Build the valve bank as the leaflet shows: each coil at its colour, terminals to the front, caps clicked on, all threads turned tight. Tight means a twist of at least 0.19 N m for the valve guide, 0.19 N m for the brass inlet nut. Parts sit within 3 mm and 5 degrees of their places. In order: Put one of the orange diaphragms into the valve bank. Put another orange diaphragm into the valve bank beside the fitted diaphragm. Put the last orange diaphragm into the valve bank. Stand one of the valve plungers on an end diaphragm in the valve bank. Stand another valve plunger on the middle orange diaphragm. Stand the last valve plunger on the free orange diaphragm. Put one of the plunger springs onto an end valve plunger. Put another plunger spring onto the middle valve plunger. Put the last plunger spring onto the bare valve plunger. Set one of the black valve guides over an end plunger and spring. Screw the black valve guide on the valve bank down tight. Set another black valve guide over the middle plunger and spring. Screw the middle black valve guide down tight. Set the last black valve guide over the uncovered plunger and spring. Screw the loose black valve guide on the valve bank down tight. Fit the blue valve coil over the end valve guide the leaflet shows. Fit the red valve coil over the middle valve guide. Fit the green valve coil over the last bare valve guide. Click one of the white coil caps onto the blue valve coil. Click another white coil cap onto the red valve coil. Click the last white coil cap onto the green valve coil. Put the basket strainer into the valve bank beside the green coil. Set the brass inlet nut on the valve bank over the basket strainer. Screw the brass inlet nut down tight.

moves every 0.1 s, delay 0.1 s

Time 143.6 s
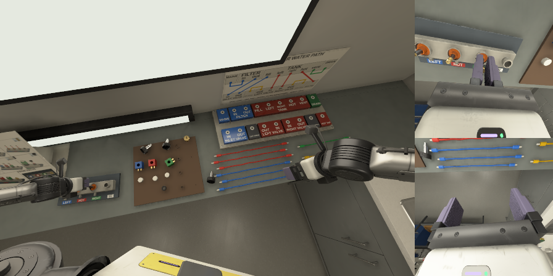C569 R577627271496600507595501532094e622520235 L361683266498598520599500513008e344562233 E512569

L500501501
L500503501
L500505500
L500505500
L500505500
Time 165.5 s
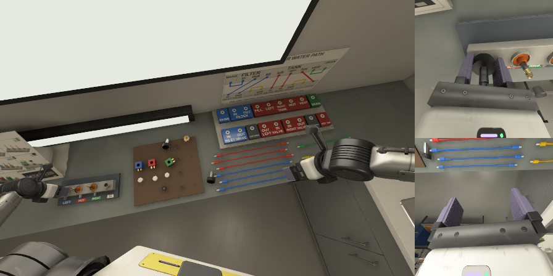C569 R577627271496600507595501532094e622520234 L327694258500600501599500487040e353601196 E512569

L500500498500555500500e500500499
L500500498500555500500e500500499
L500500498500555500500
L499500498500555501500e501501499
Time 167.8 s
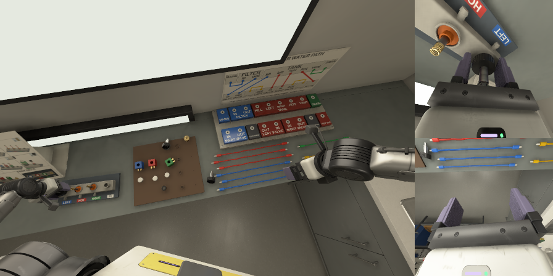C569 R577627271496600507595501532094e622520234 L327694257500600500428500431048e351598198 E512569

L500499500500447501500
L500500500500446501500
L500500500500446500500
L500500500500446500500
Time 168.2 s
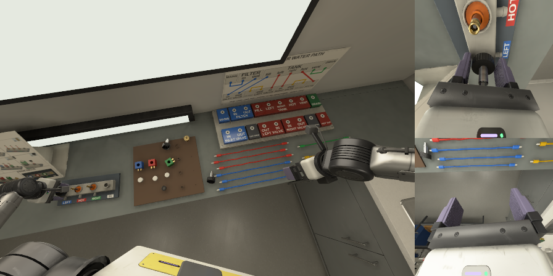C569 R577627271496600507595501532094e622520235 L327694257500600500494500400048e354602195 E512569

L500500500500446500500
L500500500500446500500
L500500500500446500500
L500500500500446500500
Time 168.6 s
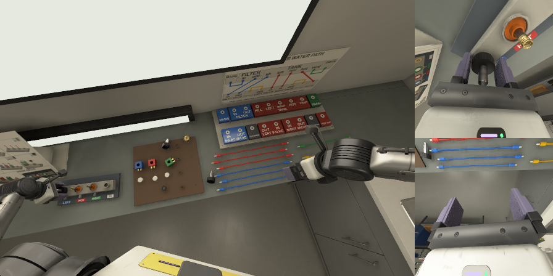C569 R577627271496600507595501532094e622520234 L327694257500600500558500418048e357609192 E512569

L500500500500447500500e514521497
L500501500500446500500
L500501500500446500500
L500500500500446500500
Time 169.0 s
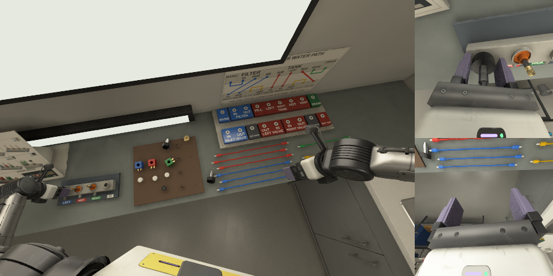C569 R577627271496600507595501532094e622520234 L327694257500600500600500491048e363617191 E512569

L500500500500446500500
L500500500500446500500
L500500500500447500500
L500500500499458500500
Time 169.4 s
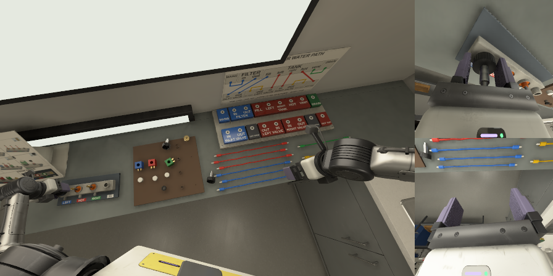C569 R577627271496600507595501532094e622520234 L327694257500600500583500555048e369625191 E512569

L500500500499478500500
hold
hold
L500500501500500500487
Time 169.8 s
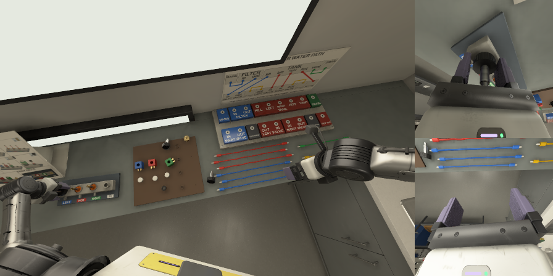C569 R577627271496600507595501532094e622520234 L327694257500600500557500582048e373629192 E512569

hold
L500500500
hold
hold
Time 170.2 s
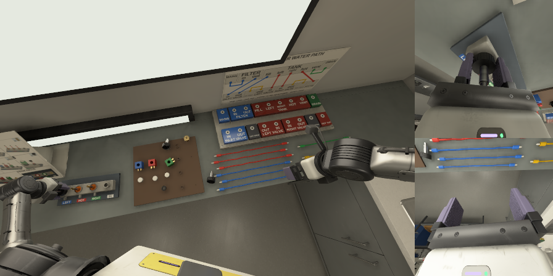C569 R577627271496600507595501532094e622520234 L327694258500600500557500582041e373629193 E512569

hold
L500500499500512500492
L500500499500533500500
L500500499500548500500
L500500499500554500500
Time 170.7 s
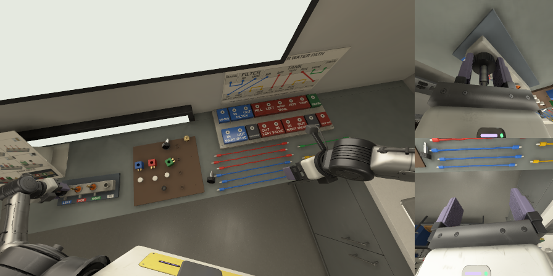C569 R577627271496600507595501532094e622520234 L327694258500600500578500563040e371626192 E512569

L500500499500555500500
L500500500500556500500
L500500500500556500500
L500500500500555500500
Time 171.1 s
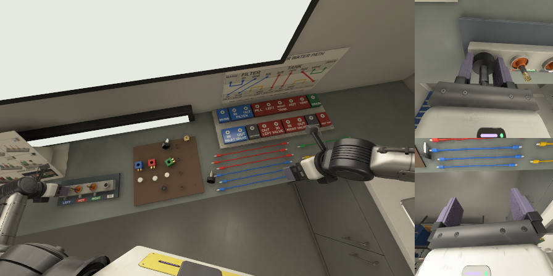C569 R577627271496600507595501532094e622520234 L327694258500600500600500500040e364618191 E512569

L500500499500555500500
L501500499500555500500
L501500499500555500500
L501500499500554500500
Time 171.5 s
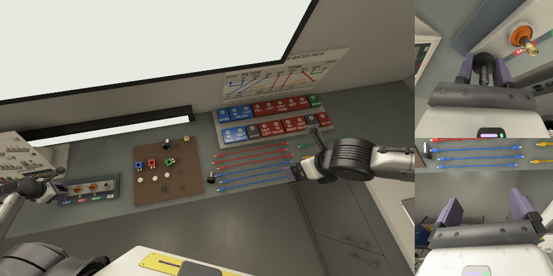C569 R577627271496600507595501532094e622520234 L327694258500600500571500429040e358610192 E512569

L501500499500554500500
L501500499500555500500
L501500499500555500500
L501500499500555500500
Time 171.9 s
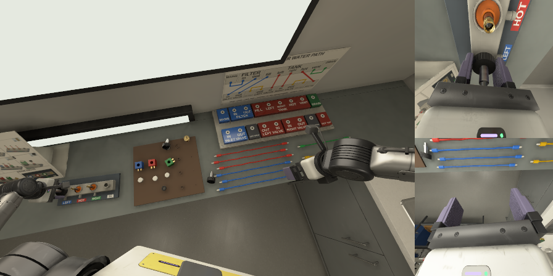C569 R577627271496600507595501532094e622520234 L327694258500600500491500400040e354603195 E512569

L501500499500555500500
L501500499500554500500
L501500499500543500500
L501500499500522500500
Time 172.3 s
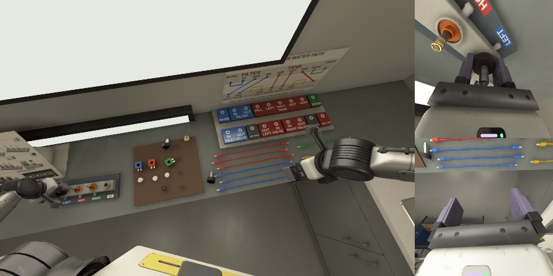C569 R577627271496600507595501532094e622520234 L327694258500600500430500428040e351598198 E512569

hold
L501500499500501500500
hold
hold
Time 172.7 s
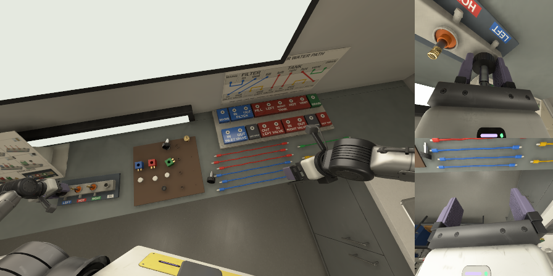C569 R577627271496600507595501532094e622520234 L327694258500600500417500444040e350597198 E512569

L501500499500499500510
L501500499500499500508
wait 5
L500500499
L499499500500488500500
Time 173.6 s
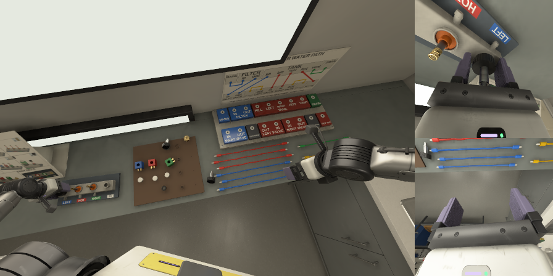C569 R577627271496600507595501532094e622520234 L328694257500600500417500444048e350597198 E512569

L500500500500466500500
L500500500500449500500
L501500500500444500500
L500500500500444500500
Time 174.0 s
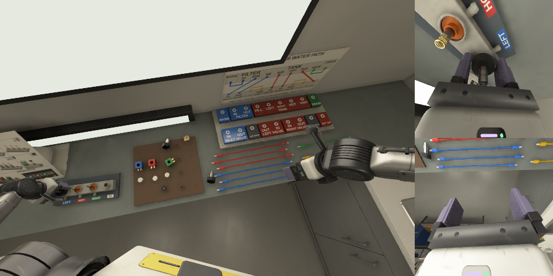C569 R577627271496600507595501532094e622520234 L327694257500600500447500415048e352599197 E512569

L500500500500443500500
L500500500500443500500e511518493
L500500501500443500500
L500501500500443500500
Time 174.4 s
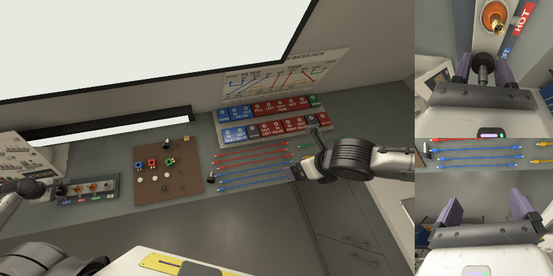C569 R577627271496600507595501532094e622520234 L327694257500600500514500401048e355605194 E512569

L500500500500443500500
L500500500500443500500
L500500500500444500500
L500500500500444500500
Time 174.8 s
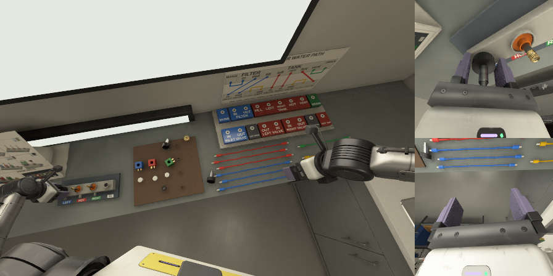C569 R577627271496600507595501532094e622520235 L327694258500600500582500442048e360613191 E512569

L500500500500443500500
L500500500500443500500
L500501500500443500500
L500501500500443500500
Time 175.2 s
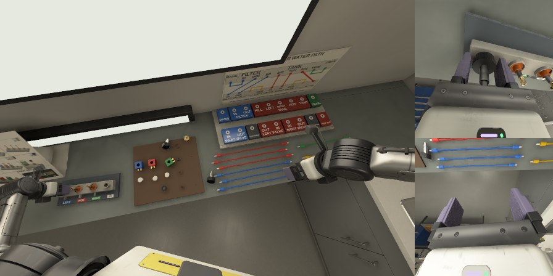C569 R577627271496600507595501532094e622520235 L327694257500600500596500529048e366621191 E512569

L500500500500443500500
L500500500500443500500
L500500500500443500500
L501500500500444500500
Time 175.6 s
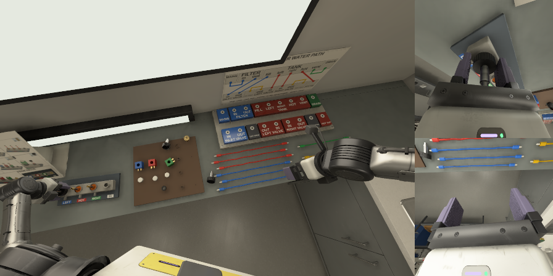C569 R577627271496600507595501532094e622520235 L327694257500600500545500589048e374629193 E512569

L500500500500443500500
L500500500500443500500
L500500501500443500500
L500500500500444500500
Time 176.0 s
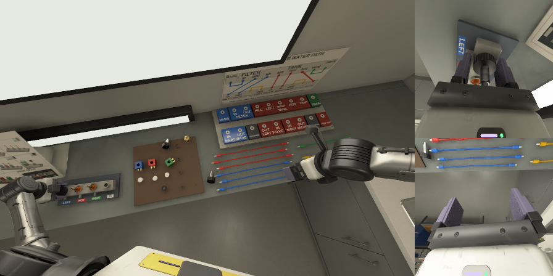C569 R577627271496600507595501532094e622520235 L327694257500600500466500594048e382638197 E512569

L500500500500444500500
L500501500499443500500
L500500501499443500500
L500500501500456500500
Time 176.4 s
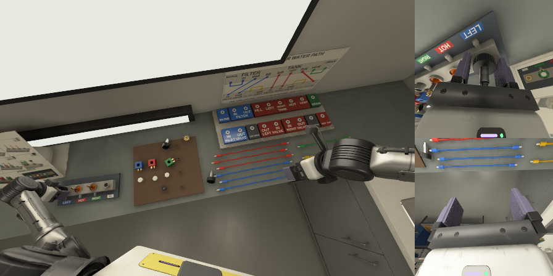C569 R577627271496600507595501532094e622520235 L327694257500600500409500540048e391645206 E512569

L501500500500477500500
L500500499
hold
L500500500500501500487
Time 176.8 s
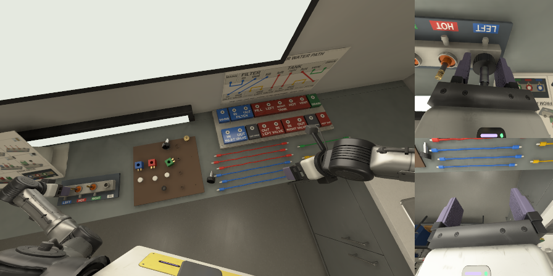C569 R577627271496600507595501532094e622520235 L327694257500600500400500500048e395648212 E512569

hold
L500500500
hold
hold
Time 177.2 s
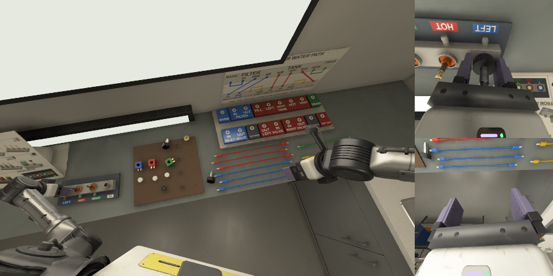C569 R577627271496600507595501532094e622520235 L327694257500600500400500501041e395648212 E512569

hold
L500500500500512500500
L500500500500534500491
L500500500500550500500
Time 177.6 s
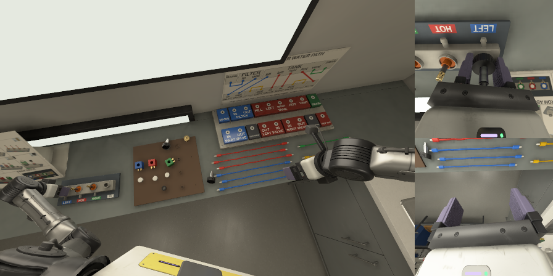C569 R577627271496600507595501532094e622520234 L327694257500600500400500507041e394648211 E512569

L501500500500556500500e479485474
L501500500500557500500
L501500500500557500500
L501500500500557500500
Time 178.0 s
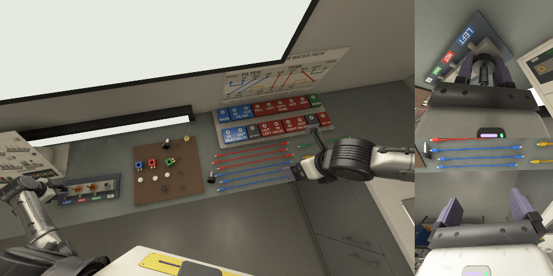C569 R577627271496600507595501532094e622520234 L327694258500600500439500579041e387642202 E512569

L501500500500557500500
L502500500500557500500
L502500499500557500500
L502500499500557500500
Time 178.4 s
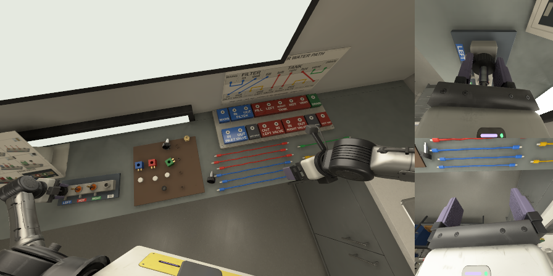C569 R577627271496600507595501532094e622520234 L327694258500600500515500599041e378634195 E512569

L502500499500557500500
L502500499500557500500
L502500498500557499500
L501500498499557500500
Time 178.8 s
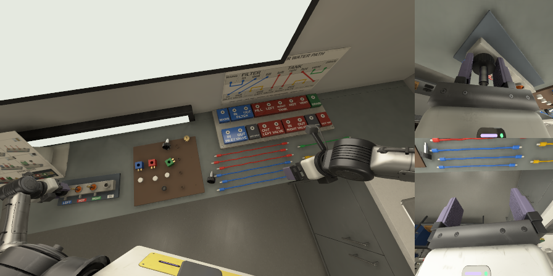C569 R577627271496600507595501532094e622520234 L327695258499600500576500565041e370626192 E512569

L501500498499558500500
L501500498499557500500
L501500498499557500500
L500500498499557500500
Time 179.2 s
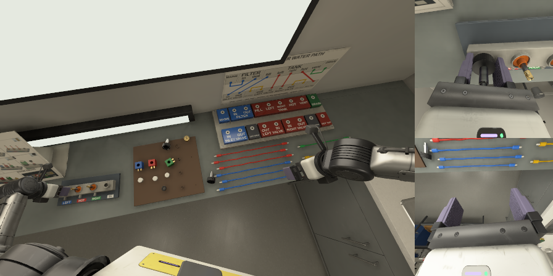C569 R577627271496600507595501532094e622520234 L327695258500600501599500489041e363617191 E512569

L500500498499557500500
L500500498499557500500
L500500498500556500500
L499500498500557500500
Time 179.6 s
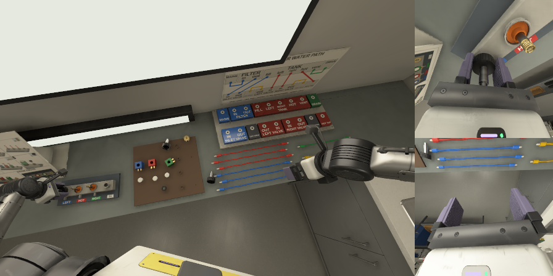C569 R577627271496600507595501532094e622520234 L328695258500600500552500415041e358609193 E512569

L499500498499557501500
L499500499500557501500
L499500499500557500500
L499500499500557500500
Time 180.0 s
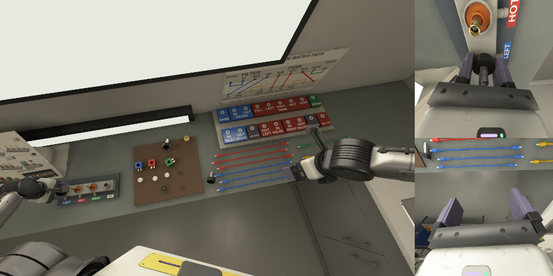C569 R577627271496600507595501532094e622520234 L328695258501600500474500403041e353602195 E512569

L499500499500557501500
L499500500500545501500
L499500500500524500500
hold
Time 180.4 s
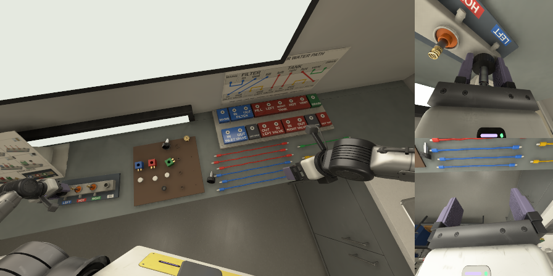C569 R577627271496600507595501532094e622520234 L328695257500600500418500442041e350597198 E512569

hold
hold
L500500500500500500510
L500500500500500500508
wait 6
